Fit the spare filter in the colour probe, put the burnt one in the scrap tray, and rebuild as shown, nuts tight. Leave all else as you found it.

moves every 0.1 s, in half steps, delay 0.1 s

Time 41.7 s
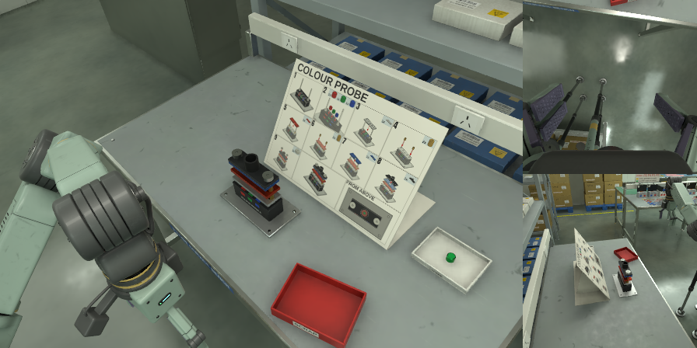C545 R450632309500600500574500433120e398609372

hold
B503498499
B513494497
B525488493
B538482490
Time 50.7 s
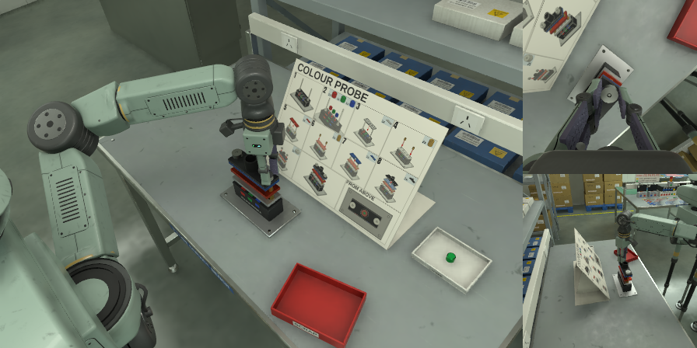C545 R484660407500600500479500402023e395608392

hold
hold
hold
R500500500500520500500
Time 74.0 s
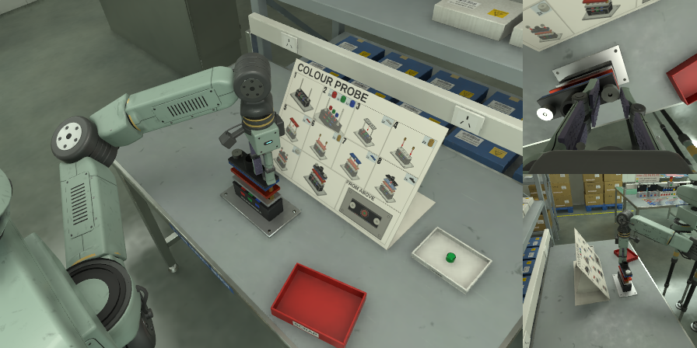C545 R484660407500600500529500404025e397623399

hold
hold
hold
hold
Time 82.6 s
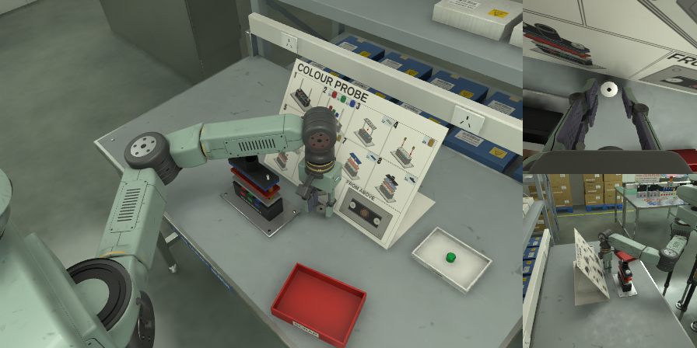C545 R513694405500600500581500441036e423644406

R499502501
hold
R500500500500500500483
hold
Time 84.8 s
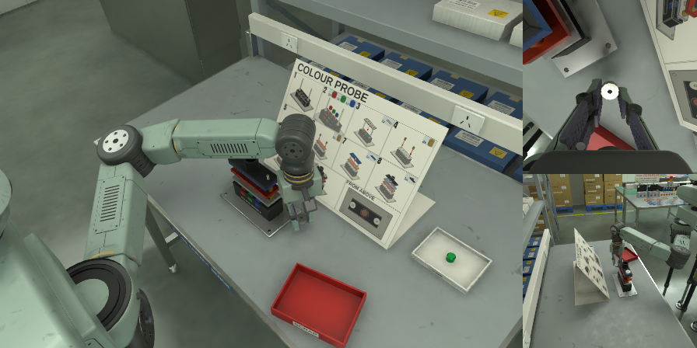C545 R498686389501600501592499540023e409636405

R474548469499436501500e479512499
R490542487499466501500
R499526499499488501500
R500512500500496500515
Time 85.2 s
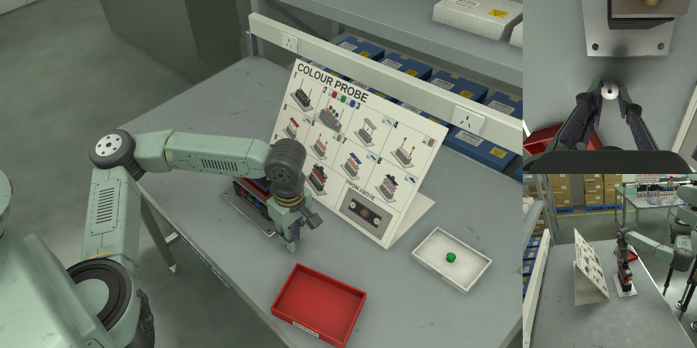C545 R495694385499600500575501566023e407638405

hold
hold
hold
hold
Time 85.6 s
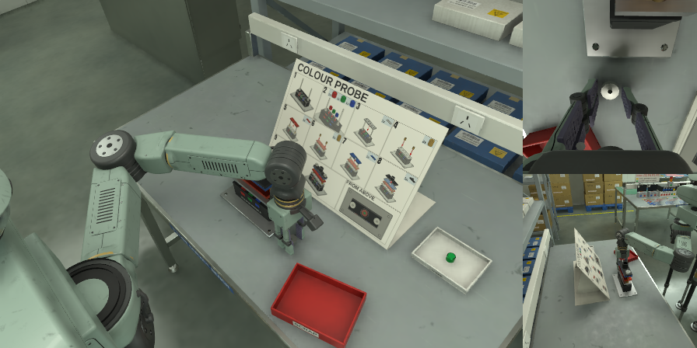C545 R495695385500600500575500566038e407638405

hold
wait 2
R500472500499498499500
R499440501499494499500
R494412509500492500500
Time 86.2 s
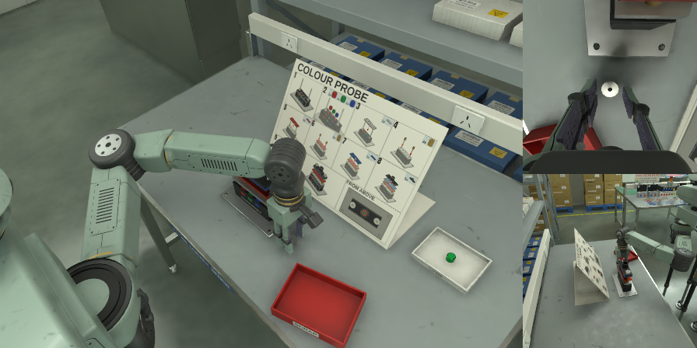C545 R495689385501600500574500567038e406635404

R489402517500490500500
R482396527500488500500
R475400534500486500500
R468408544499486501500
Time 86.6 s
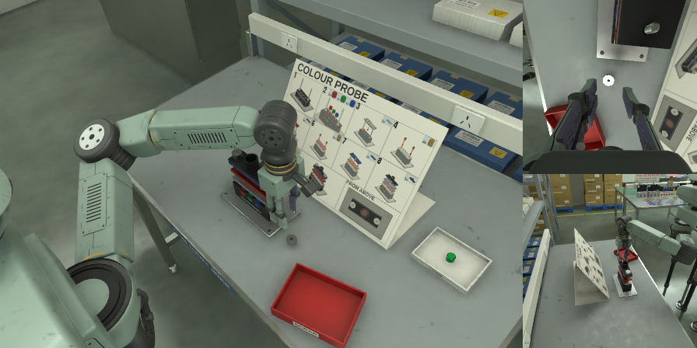C545 R491668390501600500568499573038e403625401

R462416556499488501500
R455426565501488501500e464456476
R450436574501488501500e457448469
R444450580500488500500e462464473
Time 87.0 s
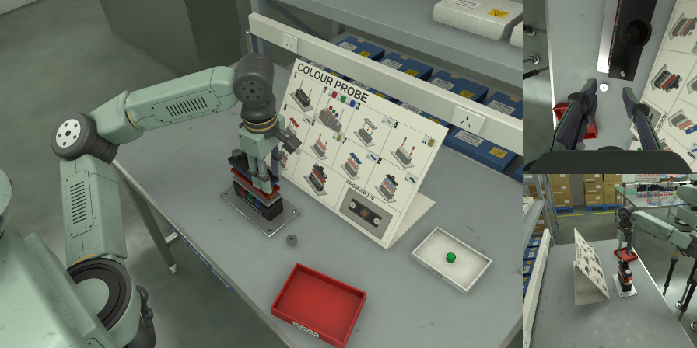C545 R484654401500600500562500578038e398620398

R440464587500486500500
R440484587501488501500
R441502585501488501500
R450532571501488501500
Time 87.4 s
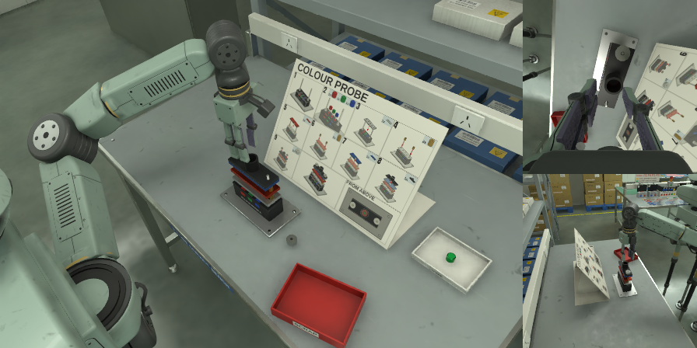C545 R470648421500600500554500584038e389616394

R464556554500488500500
R482562530
R493554510
R500532500
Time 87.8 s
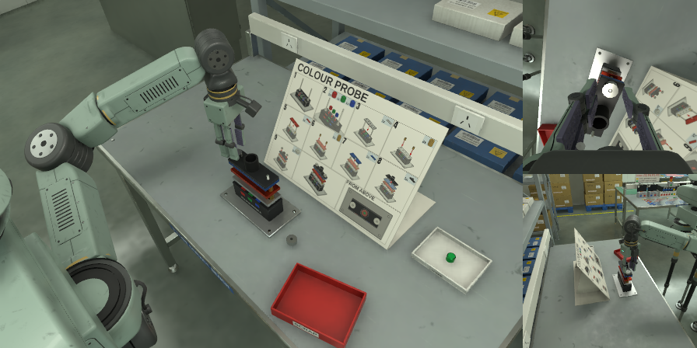C545 R465659428501600499550500587038e385623394

hold
hold
hold
R500500500501500501476
hold
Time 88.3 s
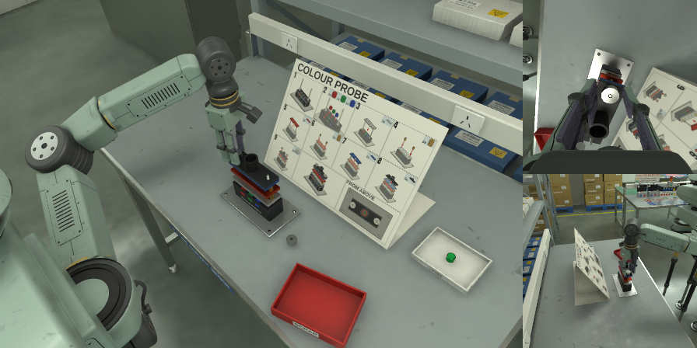C545 R465661428500600500550500587036e384623394

R501500499500500500500
hold
hold
hold
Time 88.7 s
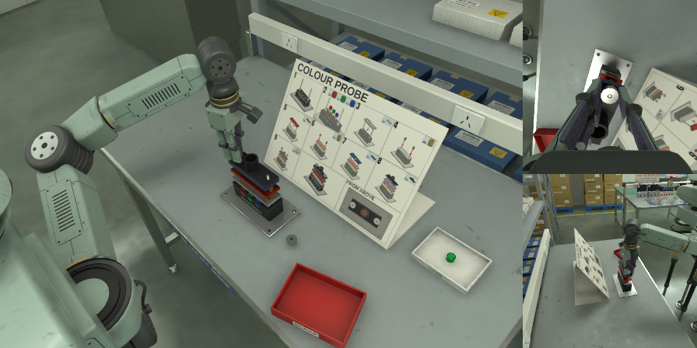C545 R465661428500600500549500587023e384623395

hold
hold
R500500497500474500500
R500500497500430500500
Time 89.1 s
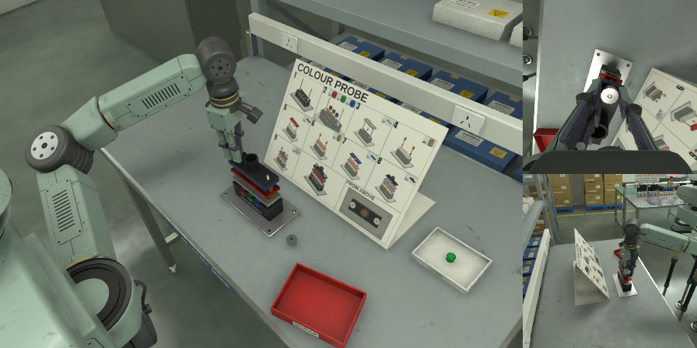C545 R465661428500600500544500590023e384623394

R500500497500398500500
R500500500500384500500
R500500500500382500500
R500500500500382500500
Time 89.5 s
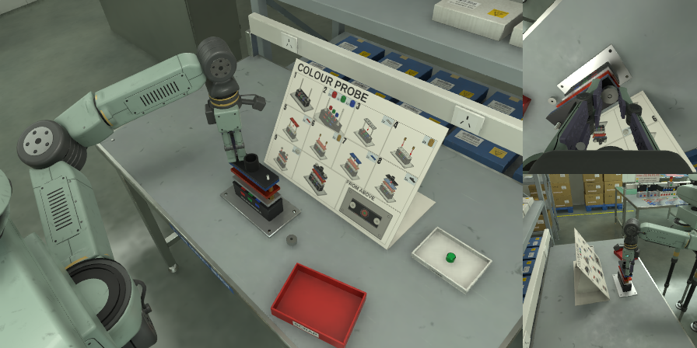C545 R465661428500600500480500598023e384618393

R500500500500382500500
R500500500500386500500e500488494
R500500500500384500500e499498499
R500500500500382500500e499508504
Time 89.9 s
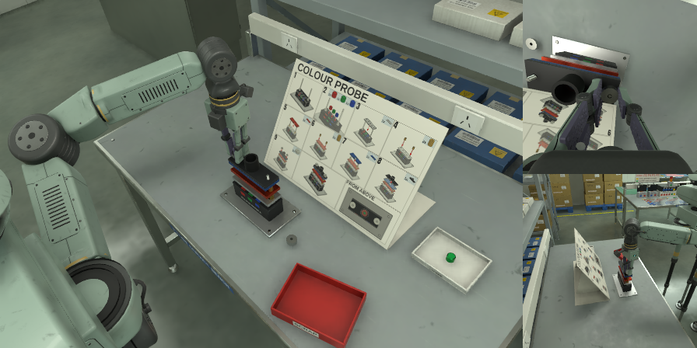C545 R465661428500600500409500541023e384613390

R500500500500382500500e499500499
R499500501500382500500e499506501
R499500501500384500500
R499500501500384500500e497502500
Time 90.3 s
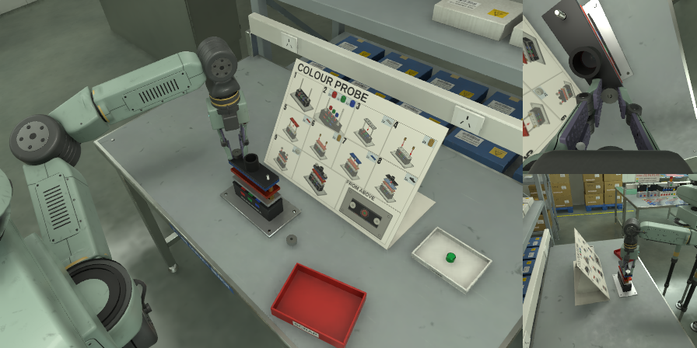C545 R465661428500600500408500460023e384612390

R499500501500384500500e497502500
R499500501500384500500e497508503
R497500500500384500500e499498499
R497500500500386500500e499488493
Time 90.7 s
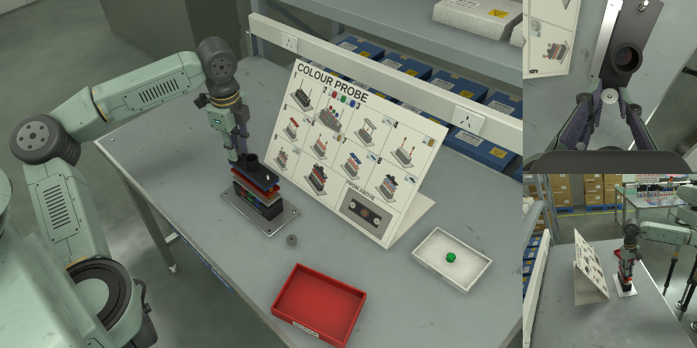C545 R465660428500600500467500405023e384613390

R497500500500408500500e500490494
R497500500500452500500
R497500500501486501500
hold
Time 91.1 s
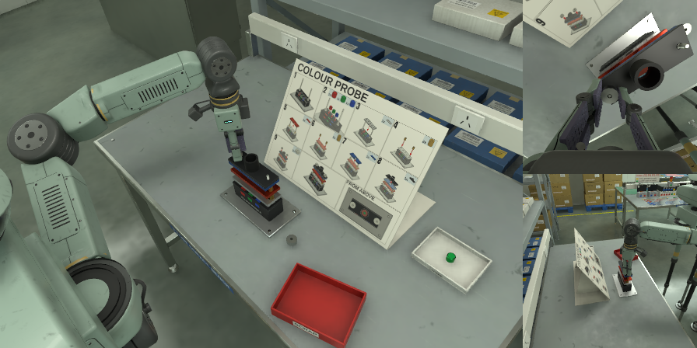C545 R465660428501600500509500400023e384611389

hold
hold
R497500500500502500510
hold
hold
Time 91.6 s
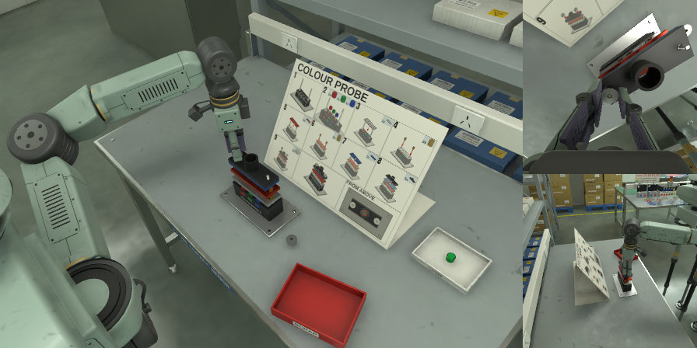C545 R465660428501600500509500400026e384612389

hold
R500500500501526501500
R500500500501574501500
R500500500500610500500
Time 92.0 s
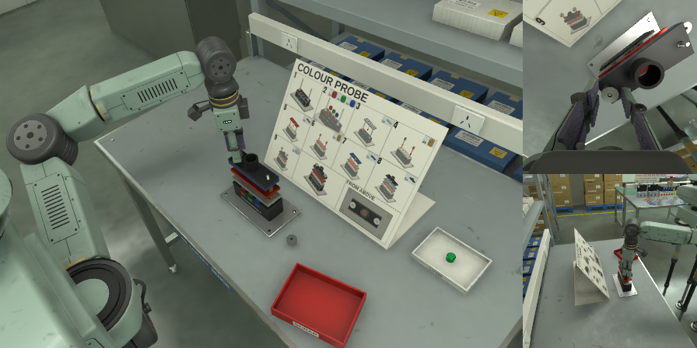C545 R465660428500600500496500400033e384613390

R500500500500624500500e502544521
R500502500500624500500
R501502499500626500500
R500500500500624500500e503506503
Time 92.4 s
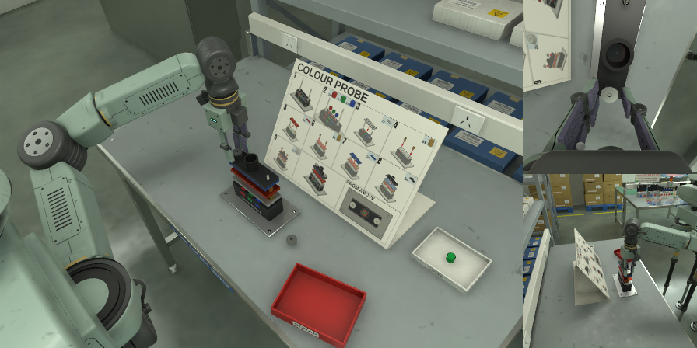C545 R465661428501600500421500439033e384622394

R500500500500626500500
R500498500501626501500e500492497
R500500500500624500500e500498500
R500500500500624500500e503504503
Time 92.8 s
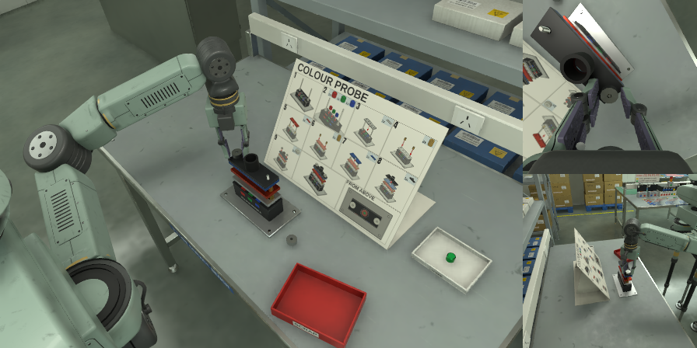C545 R465661428500600500401500513033e384622394

R500502500500622500500e500500500
R500500500500624500500
R500498500500624500500e499492496
R500500500500626500500
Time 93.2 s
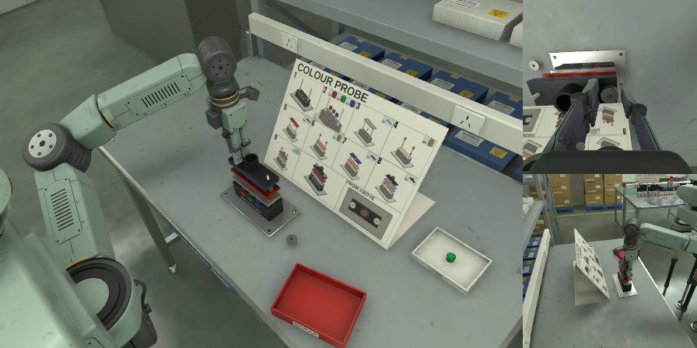C545 R465660428500600500447500585033e384622394

R500500500500624500500e499492496
R500502500500626500500e499498499
R500500500500624500500
R500500500500624500500e501500501
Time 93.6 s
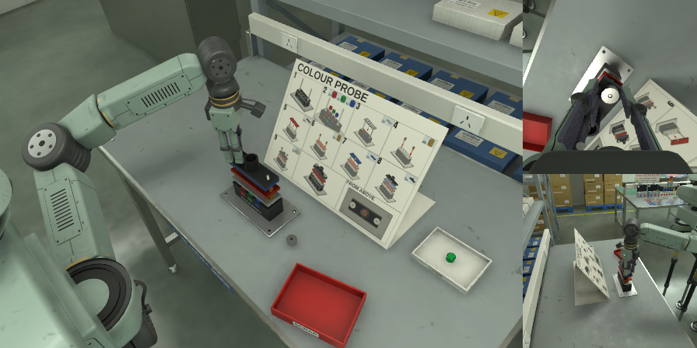C545 R465661428500600500544500590033e384622394

R500500500500624500500
R500498500500626500500e499490496
R500502500499624499500e499498499
R500500500500626500500e500492497
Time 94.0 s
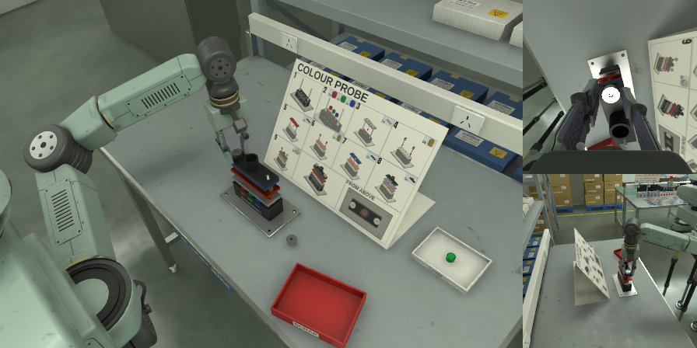C545 R465661428500600500598500521033e384621394

R500500500500624500500e500498500
R500500500500626500500
R500500500500624500500
R500500500500598500487
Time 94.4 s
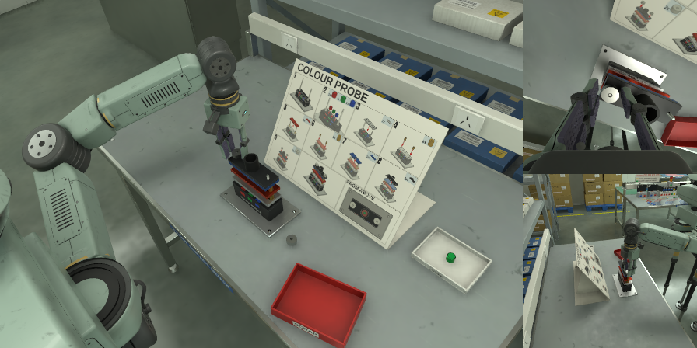C545 R465661428500600500578500437033e384624395

R500500500500550500500
hold
hold
hold
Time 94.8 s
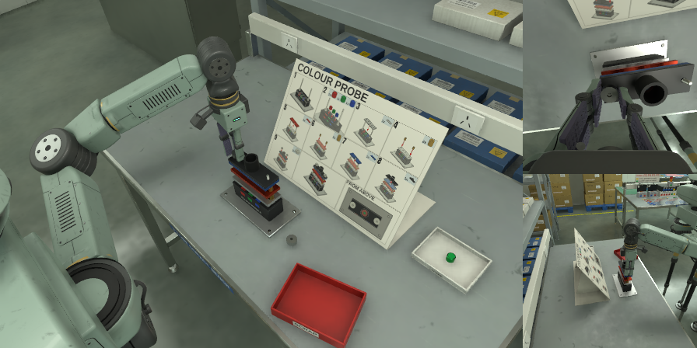C545 R465661428500600500553499415024e385626396

hold
R499500501500472500495
R499500501500424500500
R499500501501388501500e497464486
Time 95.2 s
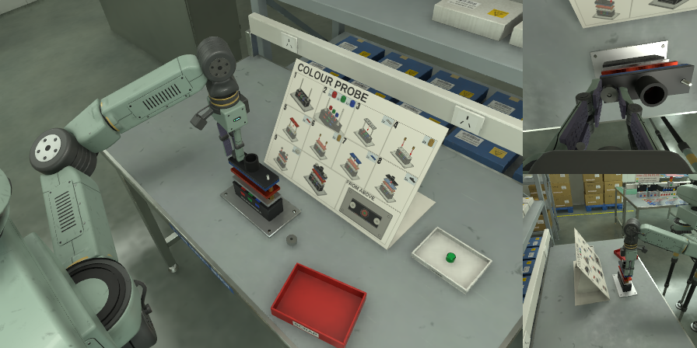C545 R465661428501600500563499423023e385625395

R499500501501374501500
R499500501500376500500
R499500501500376500500
R497500500499372501500
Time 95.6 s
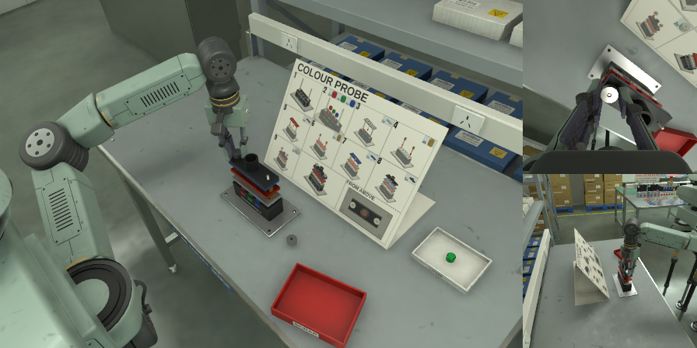C545 R465660428501600500600499499023e384617392

R497500500499374501500
R497500500499374501500e500482492
R497500500500372500500e500494497
R497500500499376501500e500500500
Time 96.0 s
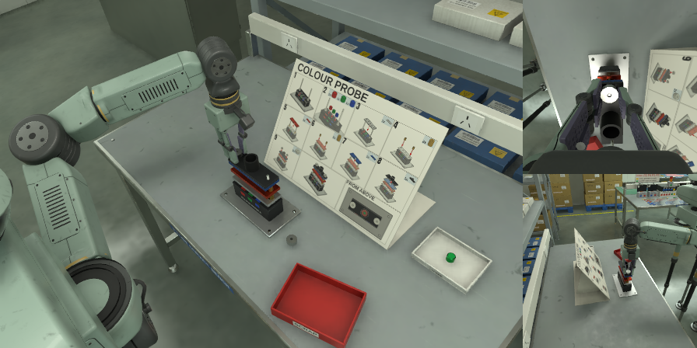C545 R466660428501600500563500578023e384613390

R496500499499376501500e500498500
R496500499499372501500e500500500
R497500497499374501500e499498499
R497500497499372501500e500500500
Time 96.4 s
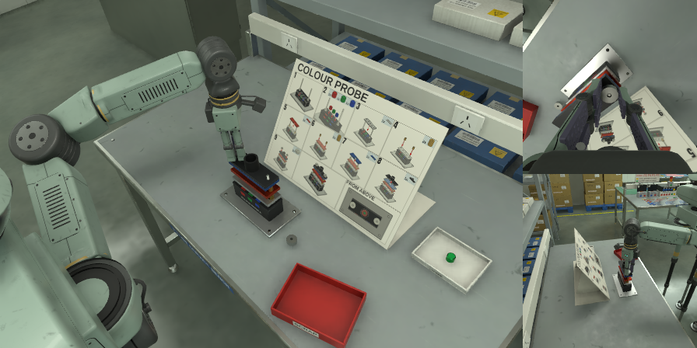C545 R465660428501600500491500600023e384613390

R499500499499374501500e500506503
R499500499499374501500e500502500
R499500499500372500500e499502501
R499500499500376500500e499498499
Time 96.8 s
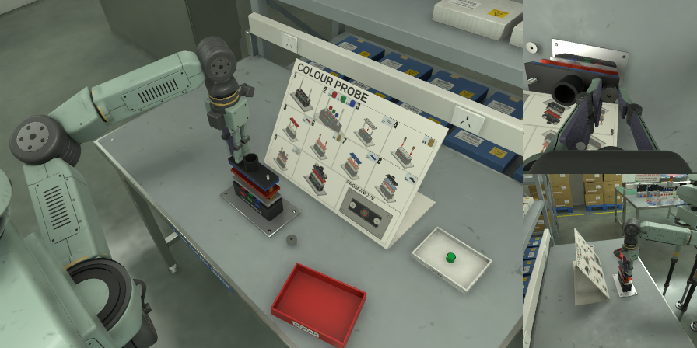C545 R465660428500600500411500545023e384613390

R499500499500374500500e501502501
R499500499499374501500e501498499
R500500500499376501500e501502501
R500500500500376500500e501496499
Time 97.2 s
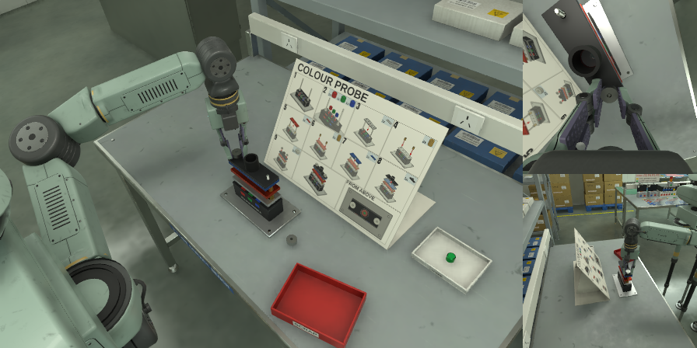C545 R465660428500600500409500459023e384613390

R500500500500374500500e501500501
R500500500500374500500e500498500
R500500500500376500500
R500500500500402500500e501490496
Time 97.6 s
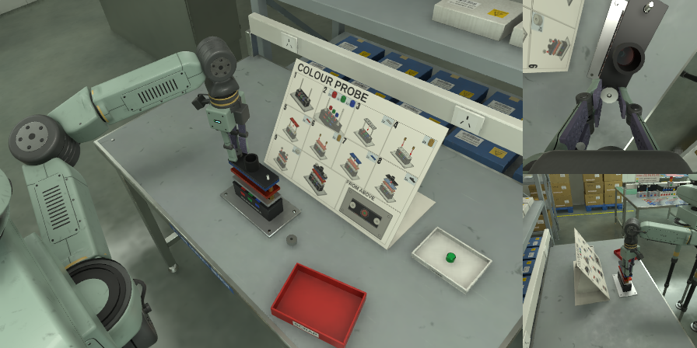C545 R465660428500600500476500403023e384612389

R499500501500448500500
hold
hold
R499500501500500500510
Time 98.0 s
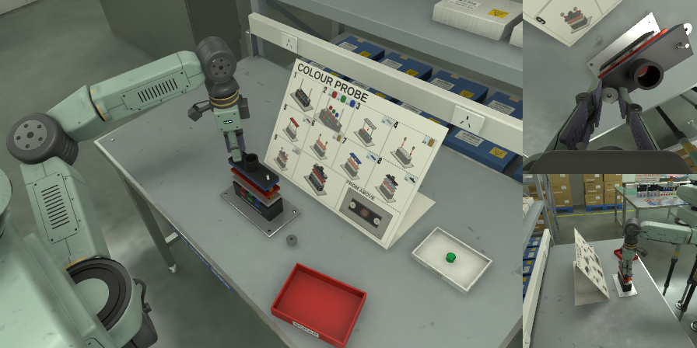C545 R465660428500600500509500400023e384612389

hold
hold
hold
R501500499500508500500
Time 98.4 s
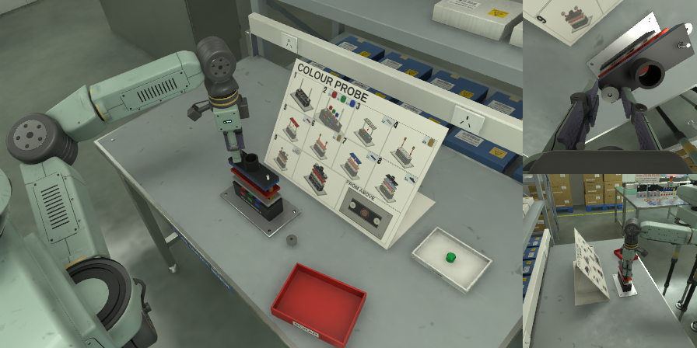C545 R465660428500600500509500400033e384612389

R500500500500550500500
R500500500500596500500
R500500500500620500500
R501500499500624500500
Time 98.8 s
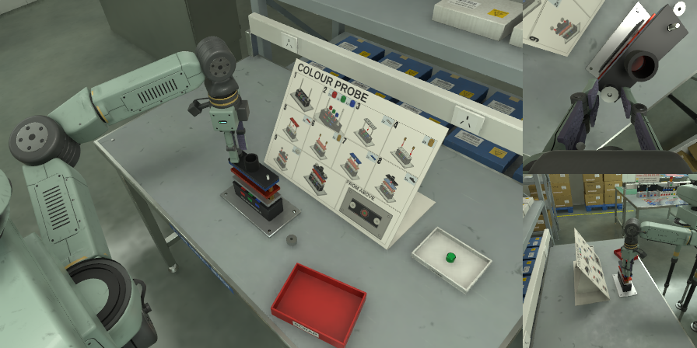C545 R465660428501600500465500406033e384616392

R501500499500624500500e504540518
R500500500501626501500e504522510
R500500500501626501500e503506503
R500500500500626500500
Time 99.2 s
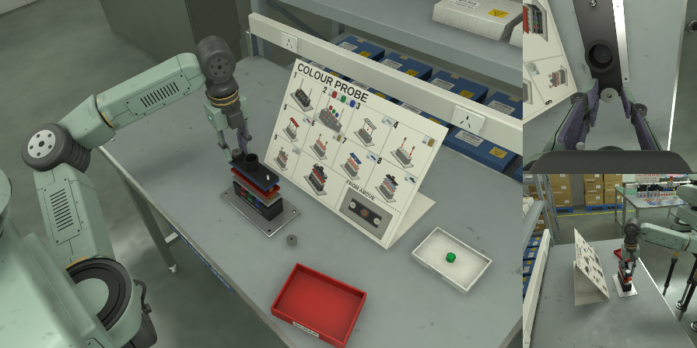C545 R465660428500600500405500468033e384621394

R500500500500624500500e500498500
R501502501500624500500
R500500500500624500500e500490497
R500502500500626500500e499498499
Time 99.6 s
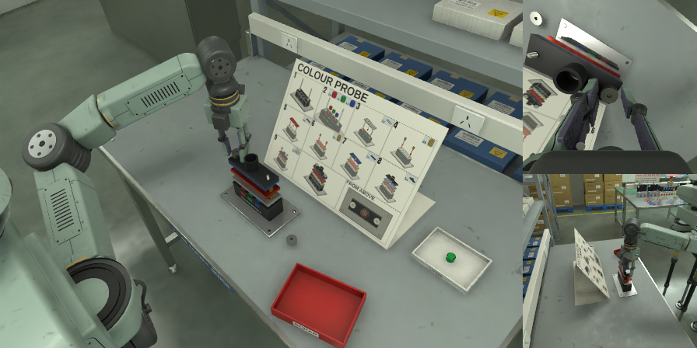C545 R465660428500600500416500554033e384622394

R500498500500624500500e499498499
R500500500500628500500e499500499
R500500500500626500500e500502500
R500500500500624500500e499498499
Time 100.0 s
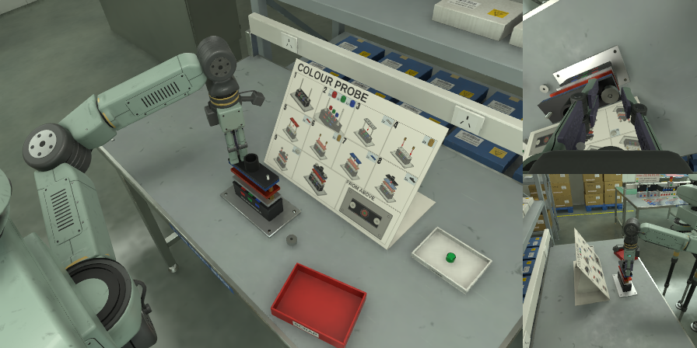C545 R465660428500600500491500600033e384621394

R500500500500622500500
R500500500500624500500e500498500
R500500500500626500500e499498499
R500498500500624500500e500500500
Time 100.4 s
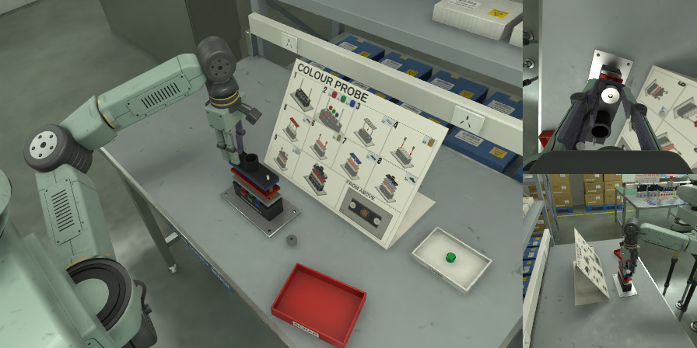C545 R465660428500600500563500578033e384622394

R500500500500624500500e499498499
R500502500500624500500
R500500500500626500500e500492497
R500500500500628500500
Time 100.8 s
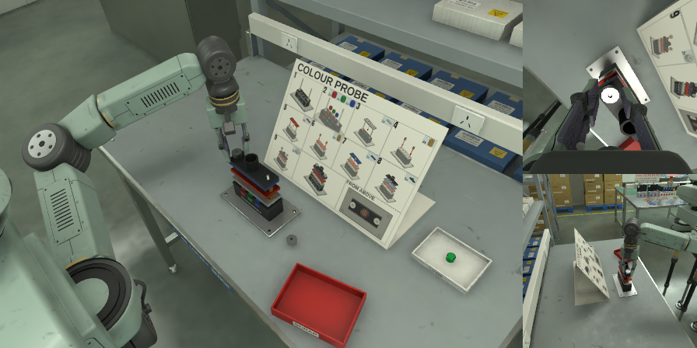C545 R465660428500600500599500489033e384622394

R500498500500624500500e503512506
R500502500500616500486
R500500500500576500500
hold
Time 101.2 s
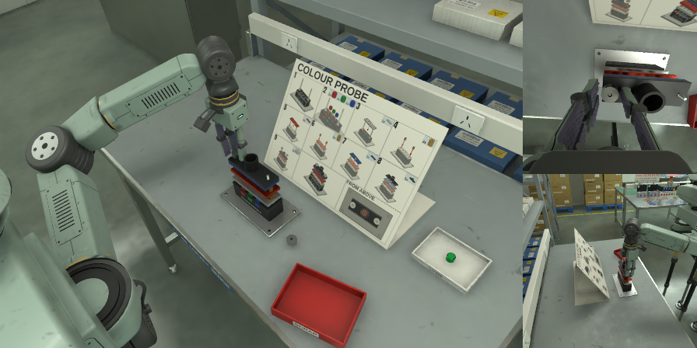C545 R465660428500600500558500418030e385625395

R500500500500504500500
hold
hold
R500500500501492501495
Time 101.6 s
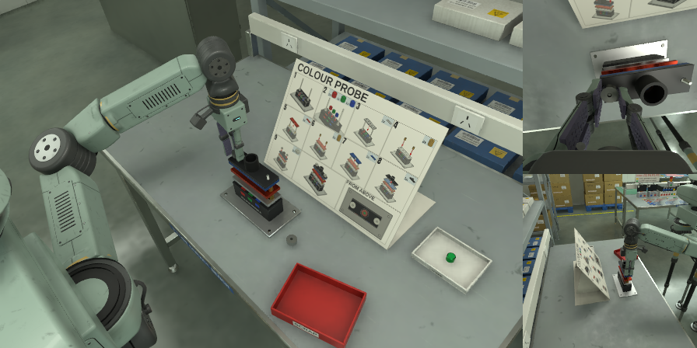C545 R465660428500600500553499415023e385626395

R500500500501450501500
R500500500500404500500
R499500501500378500500
R499500501500376500500e496464484
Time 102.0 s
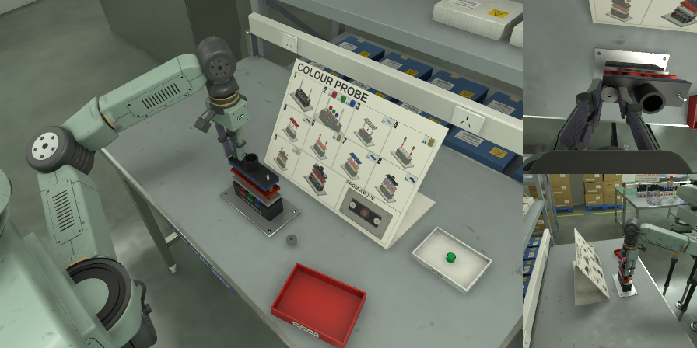C545 R465660428500600500584500446023e384622394

R499500501500374500500
R499500501500374500500
R499500501500376500500
R497500500500374500500e501478490
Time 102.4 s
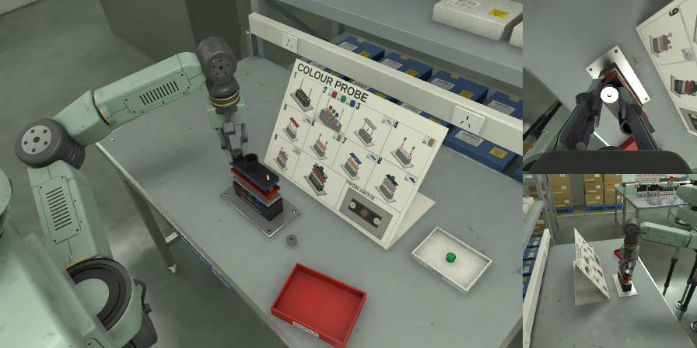C545 R465660428500600500595500532023e384614391

R497498500500374500500
R497498500500374500500e500500500
R497500500500376500500
R497500500499374501500e500506503
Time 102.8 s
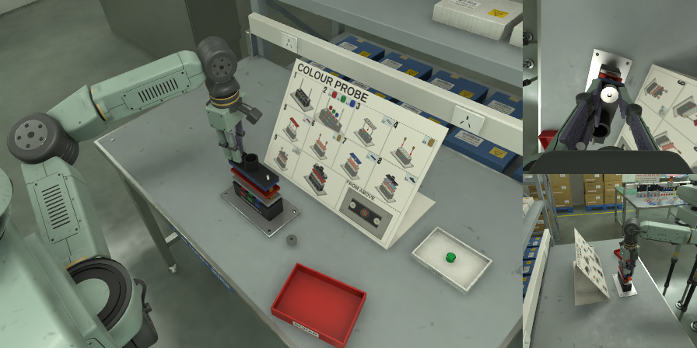C545 R466660428500600500545500589023e384612390

R496500499499376501500e499502501
R496500499499374501500e499510504
R496500499500372500500e499498499
R497498497500376500500e499504501
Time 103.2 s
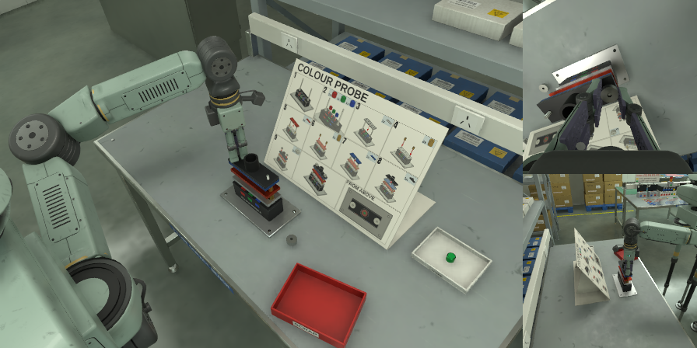C545 R465660428500600500448500586023e384613390

R497500497499374501500e499498499
R497500497497374500500e501504501
R497500497497376500500e500496497
R499498499500376500500e499504501
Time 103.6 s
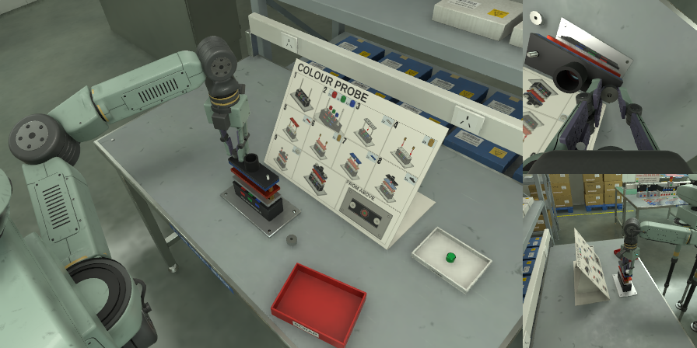C545 R465660428500600500401500513023e384613390

R500498497500374500500e500498500
R500498497500376500500e499504501
R500498497500374500500e501494499
R500498500499374499500e501502501
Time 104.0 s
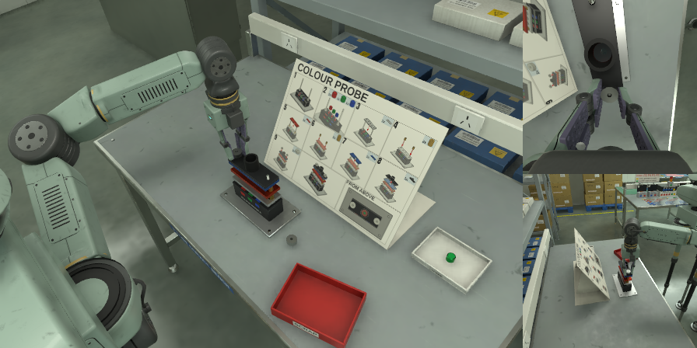C545 R465660428500600500420500440023e384613390

R500498500499374499500
R500498500500382500500e503488494
R500500500500424500500
R500500500500470500500
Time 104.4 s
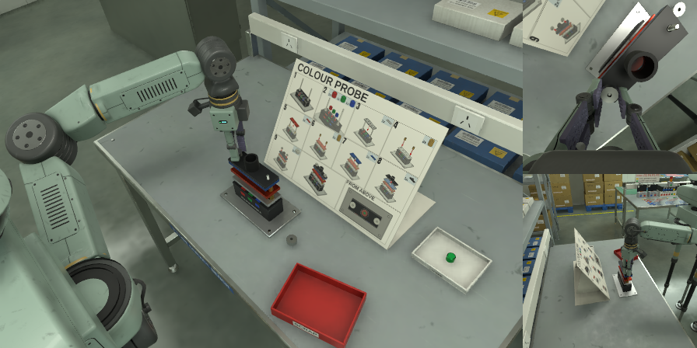C545 R465660428500600500503500400023e384611389

hold
hold
R500500500500500500510
hold
